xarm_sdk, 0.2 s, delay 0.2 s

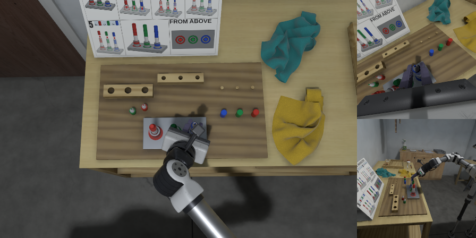R 752 -214 137, 66 -28 -70, -38 -92 1, 19. Base. Camera 573 -183 1001, 23 1 -97, -3 -100 -2
arm.set_servo_cartesian([751.7, -214.3, 137.4, 179.5, -45.9, -22.1])
arm.set_gripper_position(147)
base.move(0.0, 0.0, 0.0)

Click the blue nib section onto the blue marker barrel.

arm.set_servo_cartesian([751.6, -214.1, 136.4, 179.4, -45.9, -22.0])
arm.set_gripper_position(340)
base.move(-0.1, 0.0, 0.0)
